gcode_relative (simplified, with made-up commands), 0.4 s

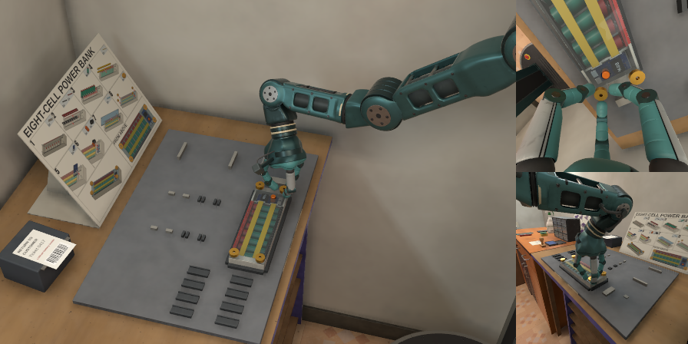R 539 -36 58, 1 0 -100, 56 -83 1, 25, tips 0 -21 152, 18 10 152, -18 10 152. Base. Camera 210 1156 1267, 23 -69 -68, -95 -31 0

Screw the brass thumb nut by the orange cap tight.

G91 G1 X-1.2 Y0.2 Z0.5 A-0.1 B-0.4 C49.2 S26.2
M100 (middle) -1.0 -0.4 0.0
